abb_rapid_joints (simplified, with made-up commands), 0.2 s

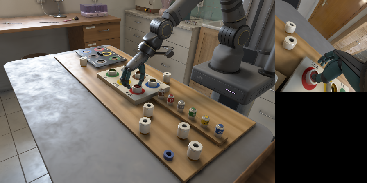R joints 12 23 2 106 0 14 -1, 557 -73 69, 0 0 -100, 99 -16 0, 34, tips 13 16 104, 20 62 106, 6 63 105. Torso joints 499. Base. Camera 938 408 408, -55 -66 -52, -78 62 4
MoveAbsJ [12.2,23.3,2.4,105.7,-0.2,14.2,-0.8], v10, fine, tool0;
g_MoveTo 33.9;
Set_thumb [13.1,16.2,104.4];
Set_index [20.0,62.4,105.6];
Set_middle [5.7,62.9,104.8];
Set_torso [498.6];
Set_base [0.0,0.0,0.0];

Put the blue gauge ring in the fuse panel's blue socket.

MoveAbsJ [9.8,22.3,1.4,104.7,-1.0,16.1,0.9], v50, fine, tool0;
g_MoveTo 35.7;
Set_thumb [13.1,15.1,104.4];
Set_index [20.0,63.4,105.6];
Set_middle [5.7,63.9,104.8];
Set_base [0.1,-0.1,0.0];
